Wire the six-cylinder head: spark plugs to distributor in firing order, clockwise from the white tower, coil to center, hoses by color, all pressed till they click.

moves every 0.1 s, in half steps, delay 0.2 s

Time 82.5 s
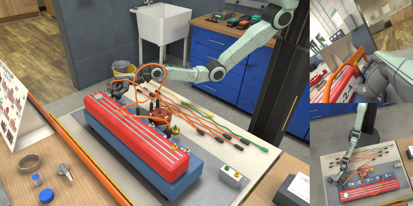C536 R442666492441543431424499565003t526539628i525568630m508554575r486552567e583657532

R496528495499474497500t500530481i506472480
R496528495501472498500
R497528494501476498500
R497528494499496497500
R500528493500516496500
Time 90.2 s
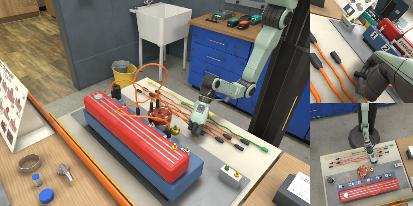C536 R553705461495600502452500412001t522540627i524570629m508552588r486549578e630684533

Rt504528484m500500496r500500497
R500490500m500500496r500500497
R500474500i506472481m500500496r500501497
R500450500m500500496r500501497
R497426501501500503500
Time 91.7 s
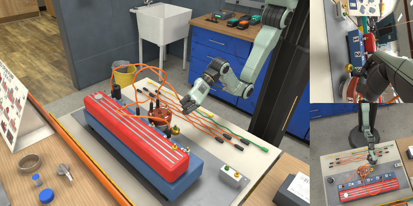C536 R528665463430570516473495404001t522542627i525570630m508554576r486551567e623680525

R428460500516492544500
R415486495508496523500
R410508492502498508500
R414518492
R432518493
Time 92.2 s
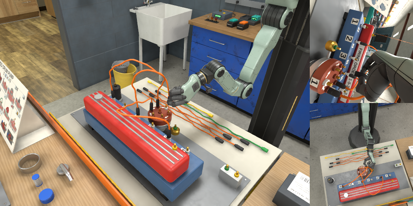C536 R504654463409537518480500402001t522542627i525570630m508554576r486551567e617678524

R458516497
R479512500
hold
hold
hold
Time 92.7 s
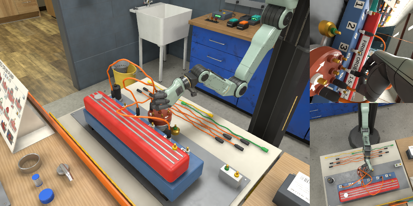C536 R493657462409537518481500402001t522542627i525570630m508554576r486551567e612675523

hold
hold
hold
hold
R498510499492500502500
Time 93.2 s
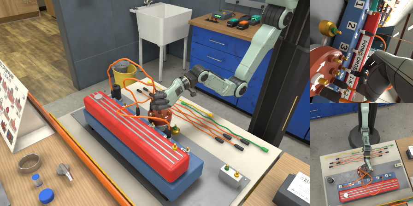C536 R494657462409537518481500402001t522542627i525570630m508554576r486551567e612675523

R497522501484500507500
R496534502484500507500
R497536501485502505500
R498532499491506504500t506527484i506472480r500501500
R500520500498508503500
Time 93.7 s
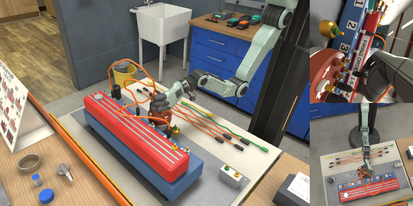C536 R493663462408535514481489402001t522542627i525570630m508554576r486551567e616678526

R500514500500496500500
R500510500500484500500
R499512502498496503500t505529482i506471480
R497514501497512505500
hold
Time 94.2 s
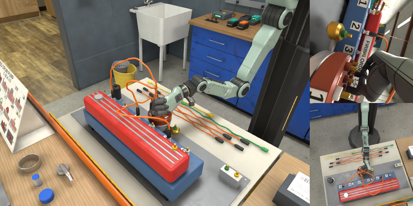C536 R493667462407534511483486402001t521542627i525570630m508554576r486552567e618679528

R498510499500504500500
hold
hold
R497518501491492504500
R496526502483488506500
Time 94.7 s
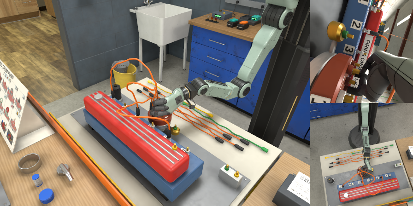C536 R493667462407532516478484404000t519543627i525570630m508554576r486552567e619679527

R497526505485500505500
R496524502495512504500
R496526500501518503500
R496526500500520500500
R496528500500510500500
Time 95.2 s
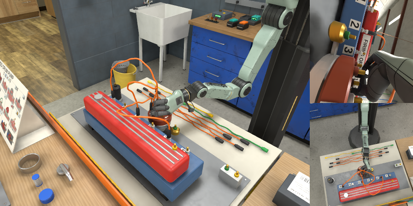C536 R493669462405528514478473406000t517543626i525570630m508554576r486552568e622680528

R495526501503494499500
R495528501504484498500
R494526503503482499500
R494528503501482498500
R495528501501482498500
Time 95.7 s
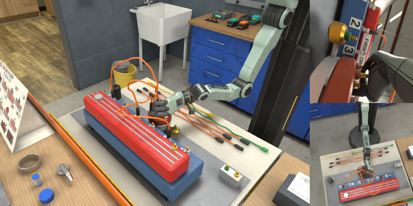C536 R493669462404527511481472406000t516543626i525570630m508554576r486552568e622681530

R495528501503482499500
R495528501503486499500
R495528501504500498500
R494522499503512499500
R496522500503516499500
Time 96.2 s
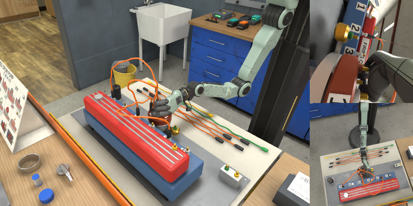C536 R493670462404527500492472404000t516544626i525570630m508554576r486552568e621681532

R496522500503518499500
R496522500503520499500
R496522500503520499500
R496522500504520498500
R495522501504514498500
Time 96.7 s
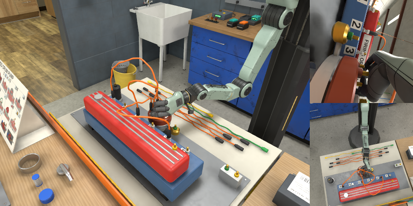C536 R493670462405527516476472407000t516543627i525570629m508554576r486552568e622681529

R495522501503500499500
R495522501503488499500
R495522501503484499500
R495522501503484499500
R495522501503484499500
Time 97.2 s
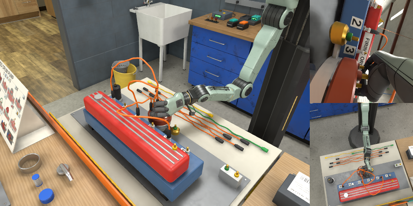C536 R493670462405527515477472407000t516543627i525570629m508554576r486552568e622681529

R495522501503482499500
R495522501503482499500
R496520500504492498500
R497518498506506494500
R498514496507514492500
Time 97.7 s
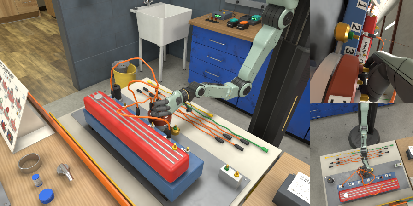C536 R493670462404527501491472404000t517544626i525570630m508554576r486552568e621681532

R498512496507516492500
R498506499506512494500
R500500500505504496500
R500498500
R500498500
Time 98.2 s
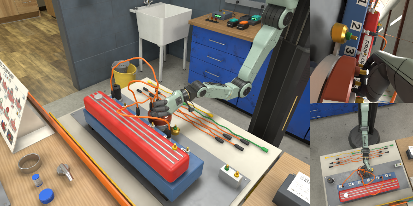C536 R493670462406532512480476405000t518543627i525570630m508554576r486552567e621680529

R500498500501502498500
hold
hold
hold
hold
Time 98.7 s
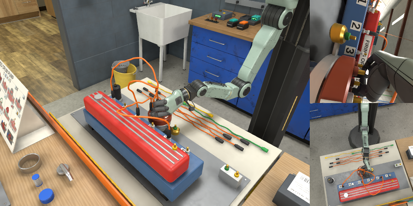C536 R493670462406533512480477405000t518543627i525570630m508554576r486552567e621680529

Rt508527483i506471481r500499500
Rt506517491i503482489m500499504r500498504
Rt505501499i500498498m500498509r500499506
R500500500500500500500t504493502i499507500m499500509r500497509
Rt503493502i498508501m499500507r500499508
Rt503494502i498508501m500500506r500499509
Rt501497500i499503500r500500508
Rt500500499m500500502
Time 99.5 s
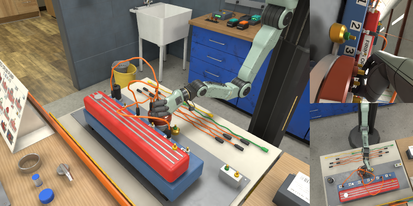C536 R493670462406533512480477405010t522536629i524576631m508553586r486549577e621680529

R503496499i500499500
R510488499i500499500
R530478501t500501500r501500500
R563462506i500499500r500500498
R585454521501500498500r500500496
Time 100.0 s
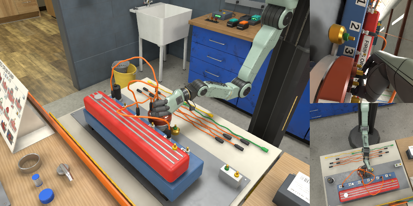C536 R496667462406533512480477405011t522535628i523578631m508553589r486549584e622681529

R582458547501502494500
R556474571501506487500
R509498597502508480500
R472518613505508475500
R458526617504508472500
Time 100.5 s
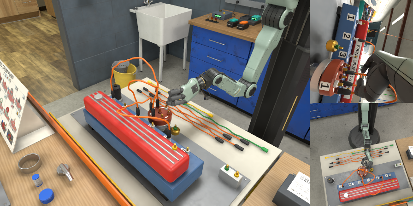C536 R512659477410541515475480405010t522536628i523577631m508553589r486549580e631684536

R455528615503508474500
R450530612503506474500
R445536607505506475500
R440538604505506475500
R437540602503506474500
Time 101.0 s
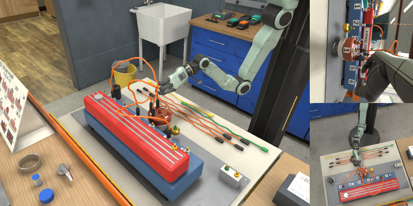C536 R500669509423560521467491406010t522536628i523577631m508553589r486549580e620682542

R438542600502504476500
R439542599502502476500
R438542600502502476500
R441542600501502478500
R443540596502502480500
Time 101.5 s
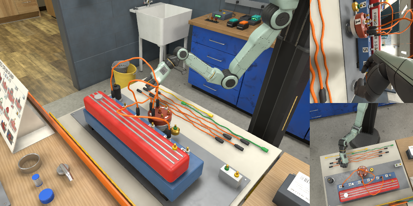C536 R483681537440576525463501407010t522536628i523577631m508553589r486549580e602673551

R446536589501502482500
R459528571500500484500
R472520549502500489500
R487508523
hold
